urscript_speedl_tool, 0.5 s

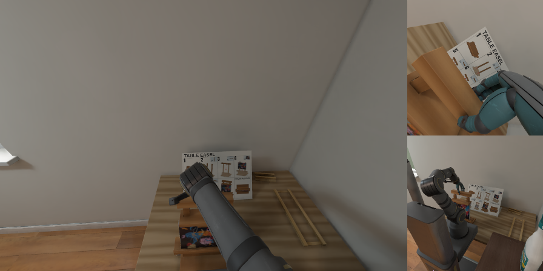R 4 456 295, 21 97 -13, -6 14 99, 31, tips 13 16 105, 18 59 105, 4 59 105. Base. Camera 781, 0 53 85, 100 0 0

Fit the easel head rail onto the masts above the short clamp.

speedl(in_tool([0.004, 0.000, 0.023, -0.02, 0.00, -0.01]), a=5)
rq_move(205)
set_thumb([0.000, 0.000, 0.000])
set_index([0.000, 0.000, 0.000])
set_middle([0.000, 0.000, 0.000])
set_base([0.000, 0.000, 0.000])
